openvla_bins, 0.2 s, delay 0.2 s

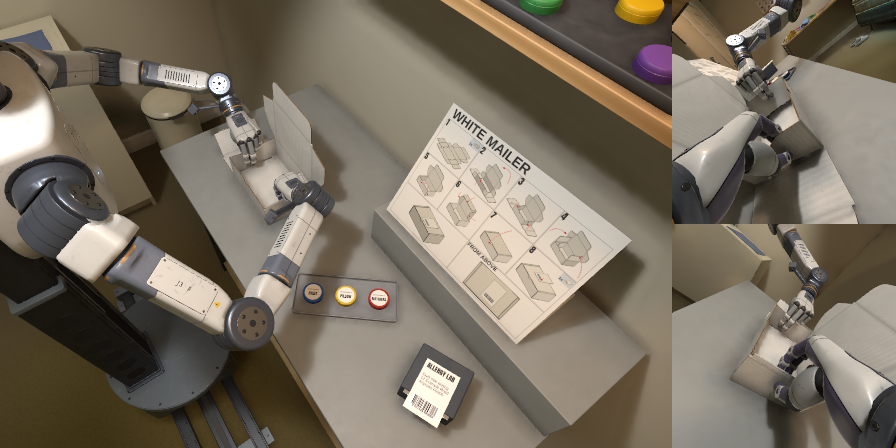R -138 -63 1178, -13 36 92, -49 -83 26, 13, tips 15 33 122, 23 61 124, 6 61 124, -10 41 60, -22 41 55. L -266 -196 1305, 14 75 64, -53 -49 69, 0, tips 16 -44 124, 24 -56 125, 8 -57 127, -11 -43 56, -22 -42 51. Base. Camera 997, 0 -57 -82

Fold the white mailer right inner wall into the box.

129 128 128 128 128 128 0 128 130 128 127 126 128 128 126 128 128 129 127 128 128 128 128 128 128 128 128 128 0 128 128 128 128 128 128 128 128 128 128 128 128 128 128 128 128 128 128
